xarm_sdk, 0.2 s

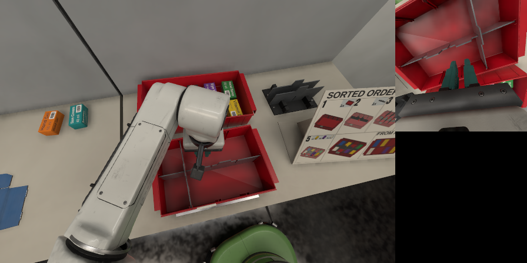R 625 98 961, 0 0 -100, 39 92 0, 17. Base. Head -24 65. Camera 498 170 1413, 39 -17 -90, -41 -91 0
arm.set_servo_cartesian([625.1, 98.2, 961.1, -180.0, 0.1, 157.1])
arm.set_gripper_position(153)
base.move(0.0, 0.0, 0.0)
head.move(-24.1, 64.7)

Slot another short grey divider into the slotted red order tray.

arm.set_servo_cartesian([637.9, 44.5, 961.7, -180.0, 0.1, 148.6])
